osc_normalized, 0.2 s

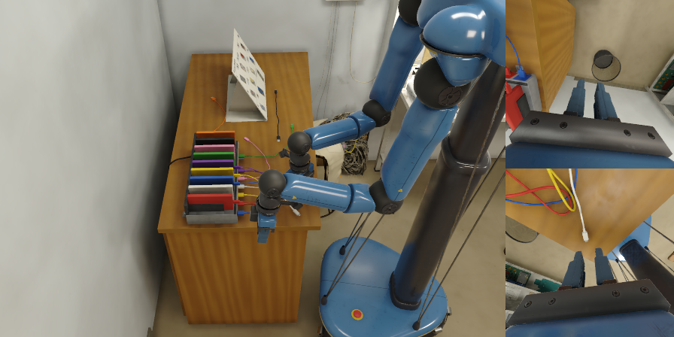R 366 46 849, -8 4 -100, -56 -83 1, 22. L 463 285 902, 11 2 -99, -18 98 0, 20. Base. Camera 342 1067 1915, 13 -72 -68, -99 -17 -1

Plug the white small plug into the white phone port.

[-0.024, 0.044, -0.003, 0.004, -0.012, 0.070, 0.54, 0.010, 0.039, 0.008, 0.005, -0.013, -0.067, 0.57, 0.000, 0.000, 0.000]
